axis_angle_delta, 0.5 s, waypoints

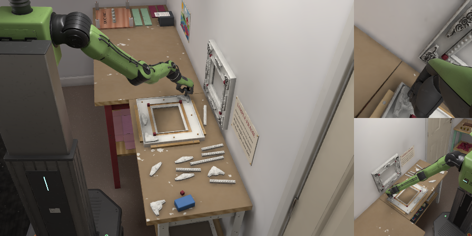R 437 -615 49, 1 -2 -100, 20 -98 3, 0, tips 21 44 81, 17 48 124, 6 43 75, -10 40 66. Base. Camera -1104 -467 1171, 76 -5 -64, -4 -100 3

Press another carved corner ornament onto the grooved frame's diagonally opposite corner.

position: -0.1 0.0 -1.2; rotation: 0.72 0.42 0.55 1.1; thumb: 0.0 0.0 0.0; index: 0.0 0.1 0.1; middle: 0.0 0.0 0.0; ring: 0.0 0.0 0.1
base: 0.0 0.0 0.0
